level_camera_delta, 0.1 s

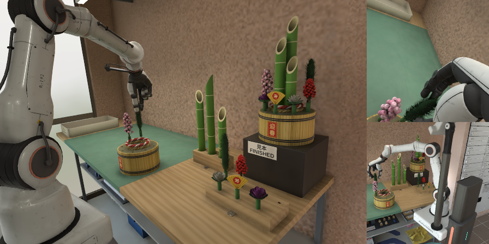R -244 177 1100, -1 100 -1, -4 1 100, 42, tips 21 34 177, 34 98 178, 9 97 177, -15 60 82, -31 58 74. Base. Camera 461, -2 23 97, 100 7 0

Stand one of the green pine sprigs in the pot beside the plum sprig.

R502508499501500501485t501506499i499496499m500499500r500500500l501499500 B500500500
